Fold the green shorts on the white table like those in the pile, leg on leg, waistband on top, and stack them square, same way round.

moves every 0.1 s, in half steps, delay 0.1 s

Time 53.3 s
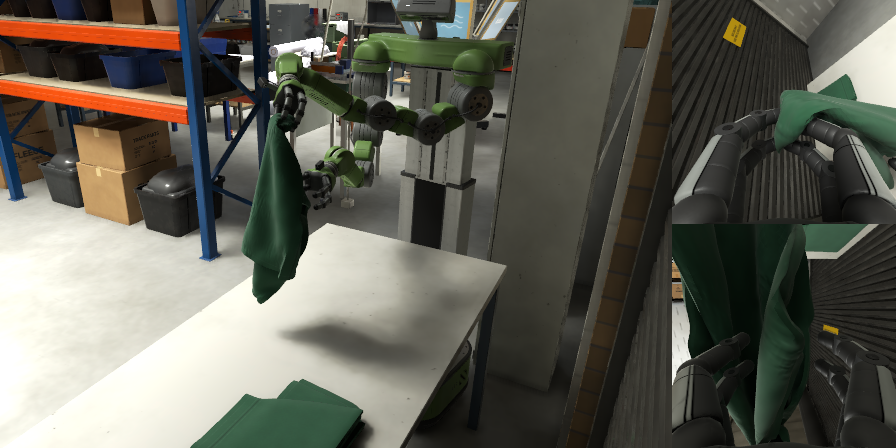C523 R478634601458515410591500458074t518455647i518544647m482544647r482456647e524657724 L471579593506537407453583530001t518510644i518493644m482491644r482506642e534590671

R504506501t500504500i500495500m500495500r500505500
R504506501t500505500i500495500m500495500r500505500
R504504501t500505500i500495500m500495500r500505500
R503504503i500495500m500495500r500505500
Rt500505500i500495500m500495500r500505500
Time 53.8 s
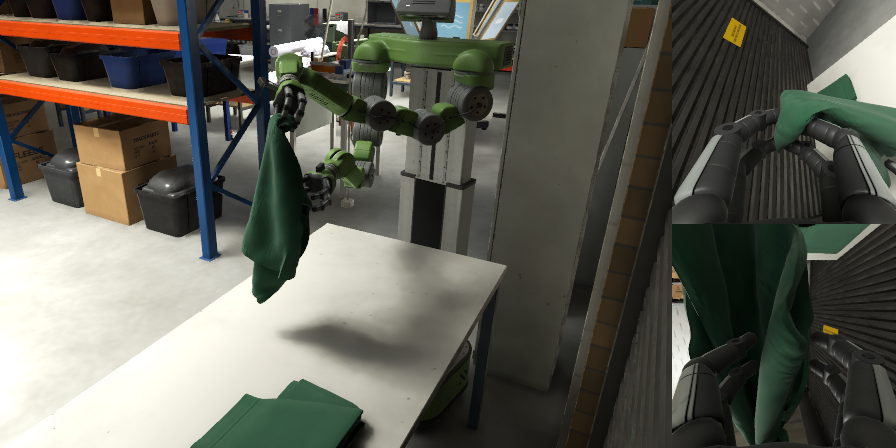C523 R478636601458515410591500458058t518464646i518538646m482537646r482462646e525658724 L471579593506537407453583530001t518510644i518493644m482491644r482506642e534590671

Rt500505500i500495500m500495500r500505500
Rt500505500i500495500m500495500r500505500
Rt500505500i500495500m500495500r500505500
Rt500505500i500495500m500495500r500505500
R504498501t500505500i500495500m500495500r500505500
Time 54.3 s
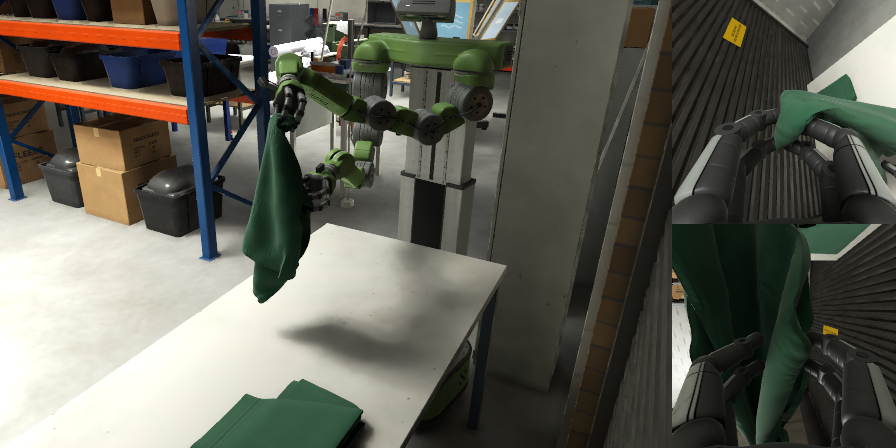C523 R478636601458515410591500458044t518471646i518531647m482530647r482469647e525658725 L471579593506537407453583530001t518510644i518493644m482491644r482506642e534590671

Rt500505500i500495500m500495500r500505500
Rt500505500i500495500m500495500r500505500
Rt500505500i500495500m500495500r500505500
Rt500505500i500495500m500495500r500505500
Rt500505500i500495500m500495500r500505500
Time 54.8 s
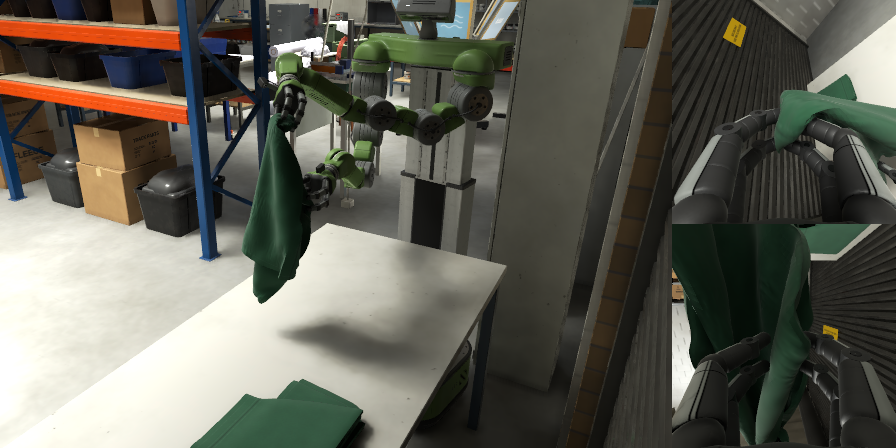C523 R478636601458515410591500458029t518479646i518524647m482523647r482476647e525658725 L471579593506537407453583530001t518510644i518493644m482491644r482506642e534590671

Rt500505500i500495500m500495500r500505500
Rt500505500i500495500m500495500r500505500
Rt500505500i500495500m500495500r500505500
Rt500505500i500495500m500495500r500505500
Rt500505500i500495500m500495500r500505500
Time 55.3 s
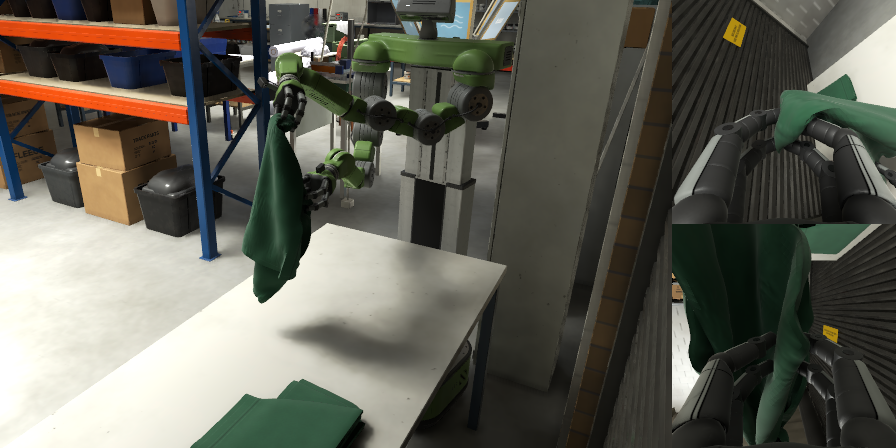C523 R478636601458515410591500458015t518486646i518517647m482516647r482483647e525658725 L471579593506537407453583530001t518510644i518493644m482491644r482506642e534590671

Rt500505500i500495500m500495500r500505500
Rt500505500i500495500m500495500r500505500
Rt500505500i500495500m500495500r500505500
Rt500505500i500495500m500495500r500506500
Rt500505500i500494500m500495500r500506500
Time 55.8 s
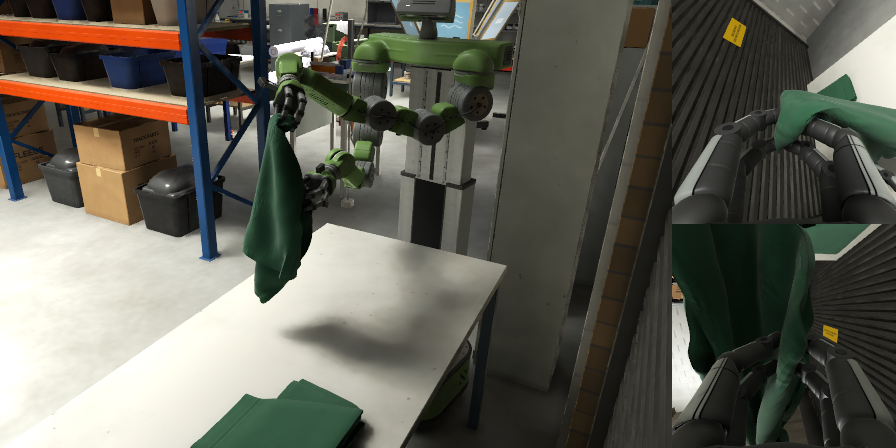C523 R478636601458515410591500458001t518493647i518511647m482510647r482489647e525658725 L471579593506537407453583530001t518510644i518493644m482491644r482506642e534590671

Rt500506500m500494500r500506500
Ri500492499m500493499r500507499
Rt500502498i500496498m500492498r500509498
Rt500509496i500488495m500489495r500512495
Rt500521489i500471485m500473485r500528485
Rt500531481i500459472m500460471r500540471
